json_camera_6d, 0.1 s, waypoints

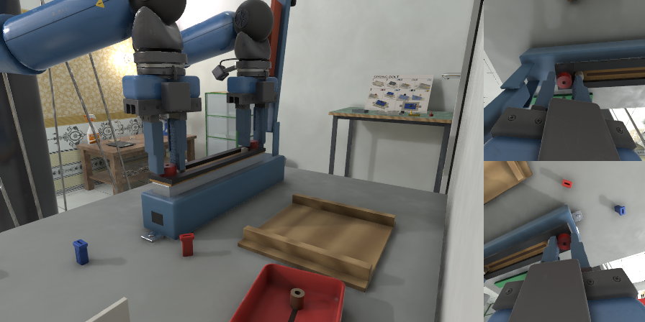R -109 2 452, 0 97 25, -75 16 -64, 23. L 21 -46 636, -1 97 26, -76 16 -63, 32. Base. Camera 224, 1 -97 -25
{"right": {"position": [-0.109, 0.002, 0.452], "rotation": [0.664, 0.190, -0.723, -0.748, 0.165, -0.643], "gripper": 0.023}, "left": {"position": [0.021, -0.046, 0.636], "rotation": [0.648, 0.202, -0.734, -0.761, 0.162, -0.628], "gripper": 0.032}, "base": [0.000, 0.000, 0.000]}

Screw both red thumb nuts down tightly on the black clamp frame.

{"right": {"position": [-0.109, 0.002, 0.452], "rotation": [0.665, 0.190, -0.723, -0.747, 0.166, -0.644], "gripper": 0.017}, "left": {"position": [0.021, -0.046, 0.635], "rotation": [0.653, 0.201, -0.730, -0.758, 0.162, -0.632], "gripper": 0.017}, "base": [-0.001, 0.001, 0.000]}
